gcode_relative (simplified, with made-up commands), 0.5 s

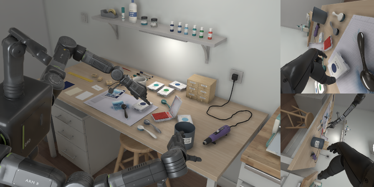R 691 119 165, 59 64 -48, -71 70 6, 92, tips 15 -6 125, 21 100 126, 4 101 125, -13 101 122, -28 100 104. L 392 634 55, 26 48 -84, -88 48 1, 52, tips 16 -2 125, 16 -94 126, 6 -45 63, -10 -43 56, -22 -42 51. Camera 708 -731 864, -21 85 -48, 97 23 0

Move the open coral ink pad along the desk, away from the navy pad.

T1 G91 G1 X0.2 Y0.2 Z-0.1 A0.0 B0.0 C0.0 S92.1
T2 G91 G1 X75.8 Y-35.8 Z10.0 A0.2 B-0.5 C-17.9 S62.5
T2 M100 (thumb) -1.2 5.7 0.0
T2 M100 (index) -0.9 -3.5 0.0
T2 M100 (middle) 0.0 1.3 10.2
T2 M100 (ring) 0.1 2.0 6.1
T2 M100 (little) 0.7 2.6 7.9
